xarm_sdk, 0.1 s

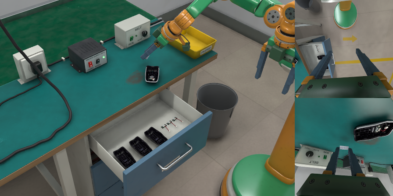R 335 -537 219, 27 -55 -79, 91 42 1, 29. L 274 -54 352, 0 0 -100, 0 100 0, 80. Camera 1041 244 961, -50 -54 -68, -75 66 2
right.set_servo_cartesian([334.8, -536.8, 219.1, 179.1, 37.7, 114.6])
right.set_gripper_position(306)
left.set_servo_cartesian([274.2, -53.6, 352.5, 179.8, -0.1, 179.9])
left.set_gripper_position(850)

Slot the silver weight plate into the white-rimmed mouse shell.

right.set_servo_cartesian([350.4, -492.4, 231.8, 179.1, 37.6, 126.1])
right.set_gripper_position(0)
left.set_servo_cartesian([274.0, -52.8, 352.6, 180.0, 0.0, 180.0])
